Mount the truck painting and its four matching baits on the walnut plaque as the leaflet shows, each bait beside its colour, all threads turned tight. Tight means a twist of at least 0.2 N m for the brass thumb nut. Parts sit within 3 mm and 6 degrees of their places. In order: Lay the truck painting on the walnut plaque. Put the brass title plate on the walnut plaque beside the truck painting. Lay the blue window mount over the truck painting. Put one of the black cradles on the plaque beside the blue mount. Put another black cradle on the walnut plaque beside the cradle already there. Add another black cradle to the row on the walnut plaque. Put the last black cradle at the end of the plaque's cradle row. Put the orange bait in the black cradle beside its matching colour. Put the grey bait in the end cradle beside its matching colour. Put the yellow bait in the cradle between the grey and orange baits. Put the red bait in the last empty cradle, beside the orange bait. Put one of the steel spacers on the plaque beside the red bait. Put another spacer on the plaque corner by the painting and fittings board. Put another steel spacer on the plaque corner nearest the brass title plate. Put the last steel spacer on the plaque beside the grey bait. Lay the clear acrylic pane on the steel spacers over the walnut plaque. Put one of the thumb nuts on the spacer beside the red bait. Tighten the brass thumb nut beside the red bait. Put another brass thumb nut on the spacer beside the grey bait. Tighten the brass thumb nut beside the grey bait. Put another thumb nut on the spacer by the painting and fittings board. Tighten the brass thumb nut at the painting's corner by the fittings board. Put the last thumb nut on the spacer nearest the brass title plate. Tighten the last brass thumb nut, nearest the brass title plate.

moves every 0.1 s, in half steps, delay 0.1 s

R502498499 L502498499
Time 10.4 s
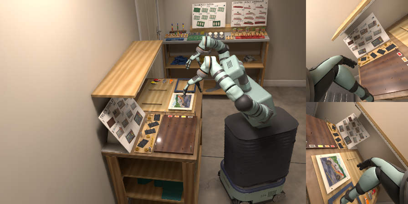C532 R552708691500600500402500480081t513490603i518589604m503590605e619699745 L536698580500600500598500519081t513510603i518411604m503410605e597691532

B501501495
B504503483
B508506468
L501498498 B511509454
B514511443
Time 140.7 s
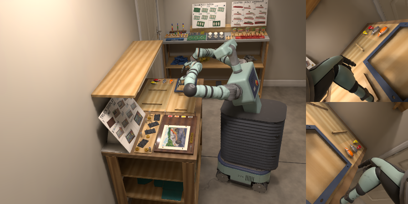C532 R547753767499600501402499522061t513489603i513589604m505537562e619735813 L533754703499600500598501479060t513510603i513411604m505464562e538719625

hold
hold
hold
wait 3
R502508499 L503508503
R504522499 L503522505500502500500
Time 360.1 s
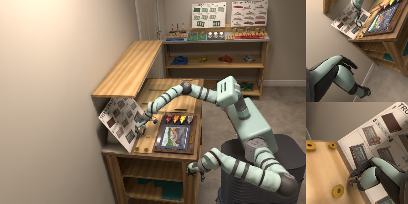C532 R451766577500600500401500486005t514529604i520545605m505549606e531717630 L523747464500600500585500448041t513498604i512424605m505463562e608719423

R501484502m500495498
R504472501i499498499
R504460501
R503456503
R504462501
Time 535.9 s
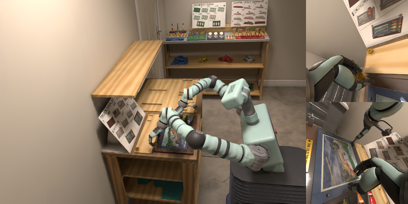C532 R511758590499600500412499453030t513520603i520563605m505562605e581724656 L474758543500600499588500548021t513479605i520446606m505446606e529711487

L500500500500534500500t501482496i499506498m500508497
L500500500500532500500t502474490i498511495m499513494
L500500500500532500500t502477492m499511495e495512474
L500500500500534500500t501476491i498512496m500511495
L498498499501534498500t500476491i498513496
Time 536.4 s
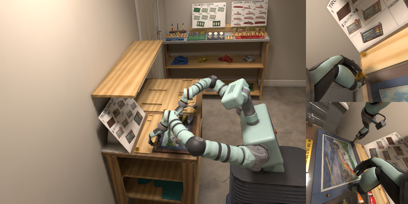C532 R511758590499600500412499453030t513520603i520563605m505562605e581724656 L474758543499600499599501517015t516475604i520446605m504449605e528714478

L498498499501532498500t499476490
L499500502500532500500t497475490
L499498502500530500500
L499498502500510500500
L499498504500490500500t493476490
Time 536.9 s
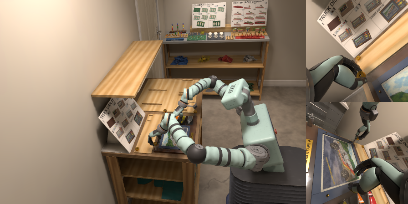C532 R511758590499600500412499453030t513520603i519563605m505562605e581724656 L474758542500600499600500494015t519476604i520446605m505450604e527717472

L499498504500490500500
hold
hold
L501500504500488500500t496487496i499506498m500504498
L501498504500480500500t501500500i500500501m500501500
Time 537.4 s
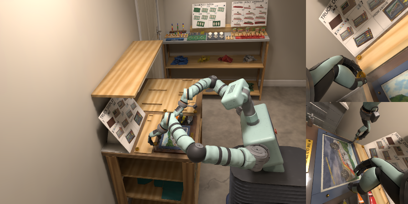C532 R511758590499600500412499453030t512520603i519563605m505562605e581724656 L474758543500600499600500502015t517476604i520447605m505450605e527716474

L501490504500486500500t501501500i500499500m500499500
L499480504t501501500i500499500m500499500
L499470504t500501499i500498499m500499499
L501470502t500502500i500497500m500498499
L502480501t498507500i500492500m500490500
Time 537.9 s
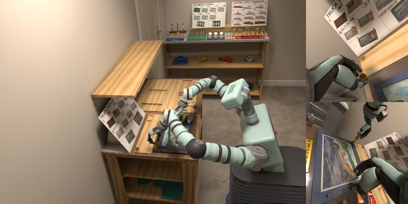C532 R511758590499600500412499453030t513520603i520563605m505562605e581724656 L474753543500600499600500508020t518479604i521444605m505447604e528713476

Lt496506500
Lm500492501
Lt497502500
L498498501t498501500
L487494503500502500500
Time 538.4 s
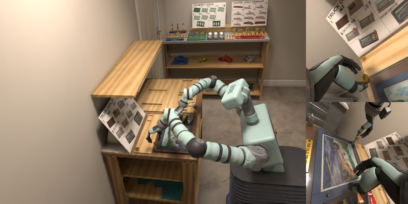C532 R511758590499600500412499453030t513520603i520563605m505562605e581724656 L474752543500600499600500508035t514485604i521437605m505437605e528712477

L474492503500508500500
L455500506500514500500
L440510508500518500500
L433520510500520500500
L431526510500520500500
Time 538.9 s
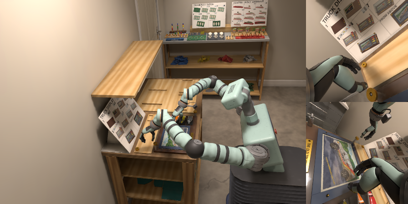C532 R511758590499600500412499453030t513520603i520563605m505562605e581724656 L461753545501600499600499495035t513485604i521437605m505437605e526719483

L438528507501518502500
L446526506501516502500
L457524504501512502500
L467524505499510502500
L478522504499506502500
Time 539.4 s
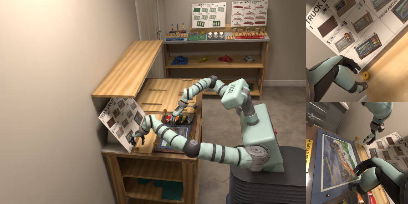C532 R511758590499600500412499453030t513520603i520563605m505562605e581724656 L447761547501600499598499481035t513485604i521437605m505437605e525727493

L489516501
L496508499501502502500
hold
L502500501
hold
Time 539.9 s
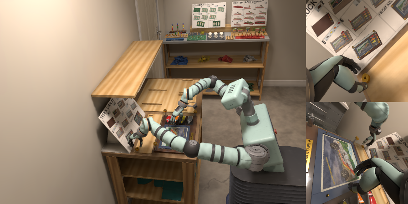C532 R511758590499600500412499453030t513520603i520563605m505562605e581724656 L445763547500600500598500479035t513485604i521437605m505437605e524729494

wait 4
L502500499
hold
hold
hold
L502512501
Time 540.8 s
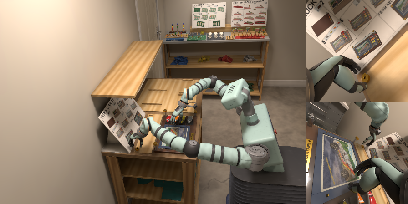C532 R511758590499600500412499453030t513520603i520563605m505562605e581724656 L445763547500600500598500479035t513485604i521437605m505437605e524729494

L503526503
L501526502
L502520501
L502512499
hold
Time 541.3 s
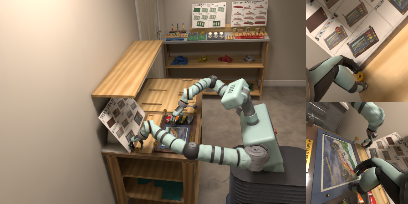C532 R511758590499600500412499453030t513520603i520563605m505562605e581724656 L446769547500600500598500479035t513485604i521437605m505437605e524732493

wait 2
Lt499495500i499505500m501505500
hold
Li500505500m500505500
Lt500496500i500505500m500506500
Lt500497500i500505500m500505500
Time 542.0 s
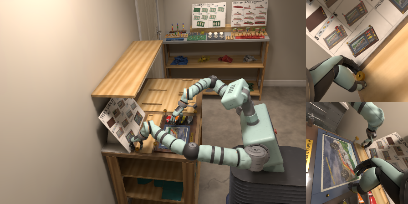C532 R511758590499600500412499453030t513520603i520563605m505562605e581724656 L446769547500600500598500479026t512480604i520442605m505442605e524732493

Lt500496500i500505500m500506500
Lt500496500i500506500m500506500
Lt500498499i500502499m500502499
Lt501491497i499504498m500504497
L502500501t502483495i499506497m499506496
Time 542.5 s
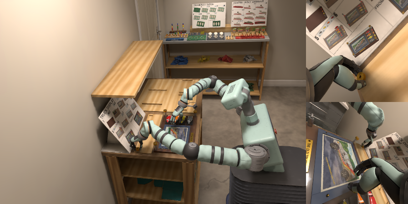C532 R511758590499600500412499453030t513520603i520563605m505562605e581724656 L446769547500600500598500479020t512479604i520447605m506447606e524732493

L502492501t502482495i499507498m499507497
L502478501i499508497
L507460498500502500500t501490497i499506498m500505498
L515444498500504500500e505468497
L533434495500514500500
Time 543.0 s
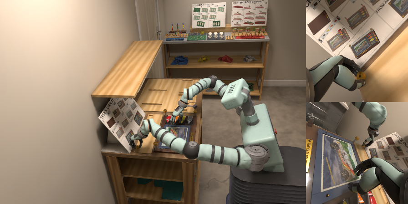C532 R511758590499600500412499453030t513520603i520563605m505562605e581724656 L446763547500600500598500478017t513477604i520446605m505447605e524727492

L559434490500526500500
L580450483501534498500t501487497i499507498
L593472481499540498500t501486496i499508498m500506498
L601486481499544498500t501484496i498509498m500507498
L603492481499544496500
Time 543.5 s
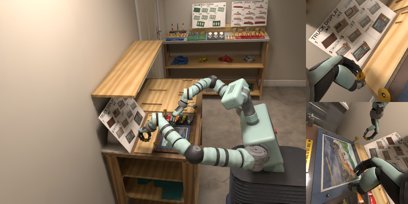C532 R511758590499600500412499453030t513520603i520563605m505562605e581724656 L466750544498600499587501451017t513477604i520447605m505448605e526722468

L603492481499546496500t501484495m500508497
L601494481499546496500i499510497
L601494483499544496500e520504443
L602494483499546496500e523498448
L601494483499544496500e521502456
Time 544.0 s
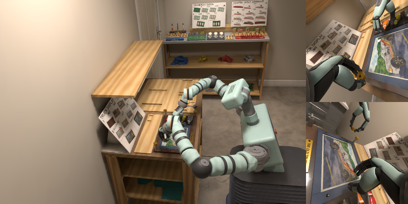C532 R511758590499600500412499453030t513520603i520563605m505562605e581724656 L495749538499600499559500419017t513477604i521447605m506448605e532722450

L594494483499542496500
L587498485499540496500
L577500486499534498500
L565502489499530498500
L554504492499524496500
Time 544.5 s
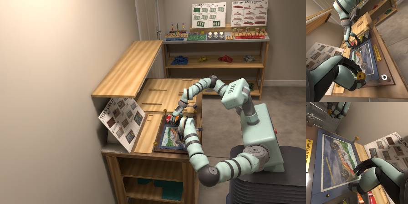C532 R511758590499600500412499453030t513520603i520563605m505562605e581724656 L519748533499600499527499404017t513477604i521447605m506448605e537723441

L539508494501518496500
L526514497501512498500
L513512497t501486496i498508497m499506497
L504504499t501489497i498507498m499505498
L501498502501502498500
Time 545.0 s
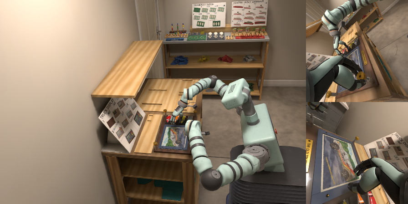C532 R511758590499600500412499453030t513520603i520563605m505562605e581724656 L527751532500600499515499401017t513477604i520447605m506448605e538724439

L499498502
hold
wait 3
L499498502
L499498504
hold
